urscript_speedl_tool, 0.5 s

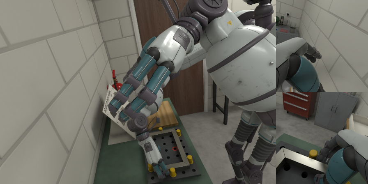R -10 689 531, 28 96 0, 6 -2 -100, 33, tips 21 31 153, 34 85 155, 9 85 154. L -52 135 295, -81 59 -1, 3 5 100, 119, tips 21 14 152, 30 -130 154, 6 -130 154. Base. Camera 1596, -9 44 89, 98 19 0

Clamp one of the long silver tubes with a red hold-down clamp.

speedl(in_tool([0.021, 0.002, -0.113, 0.00, 0.00, 0.00]), a=5) # right
rq_move(184) # right
set_thumb([0.000, 0.000, 0.000]) # right
set_index([0.000, 0.000, 0.000]) # right
set_middle([0.000, 0.000, 0.000]) # right
speedl(in_tool([0.000, 0.000, 0.000, 0.00, 0.00, 0.00]), a=5) # left
rq_move(0) # left
set_thumb([0.000, 0.000, 0.000]) # left
set_index([0.000, 0.000, 0.000]) # left
set_middle([0.000, 0.000, 0.000]) # left
set_base([0.000, 0.000, 0.000])
